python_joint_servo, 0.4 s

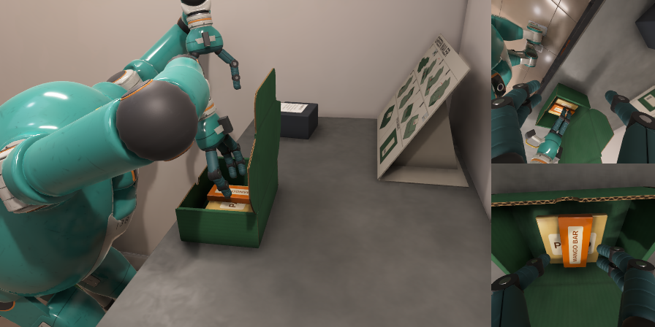R joints 140 58 -77 130 98 -91 21, 405 -65 927, 31 -4 -95, 14 99 0, 70, tips 0 -44 145, 12 43 147, -12 44 146. L joints 141 92 -58 128 130 -97 -81, 344 183 1054, 15 -19 -97, 93 36 7, 98, tips 0 58 146, 12 -57 147, -12 -57 147. Torso joints 329. Base. Camera 516 -779 1321, -10 89 -44, 99 8 -7
right.servo_j([2.436, 1.008, -1.352, 2.273, 1.710, -1.583, 0.369])
right.gripper.move(0.070)
right.move_thumb(0.000, -0.044, 0.145)
right.move_index(0.012, 0.043, 0.147)
right.move_middle(-0.012, 0.044, 0.146)
left.servo_j([2.458, 1.600, -1.011, 2.242, 2.266, -1.686, -1.419])
left.gripper.move(0.098)
left.move_thumb(0.000, 0.058, 0.146)
left.move_index(0.012, -0.057, 0.147)
left.move_middle(-0.012, -0.057, 0.147)
torso.move(0.329)
base.move(0.000, 0.000, 0.000)

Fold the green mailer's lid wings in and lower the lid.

right.servo_j([2.515, 1.128, -1.223, 2.189, 2.001, -1.687, 0.226])
right.move_index(0.012, 0.043, 0.146)
right.move_middle(-0.012, 0.043, 0.146)
left.servo_j([2.458, 1.599, -1.012, 2.242, 2.265, -1.686, -1.418])
left.gripper.move(0.099)
left.move_thumb(0.000, 0.059, 0.145)
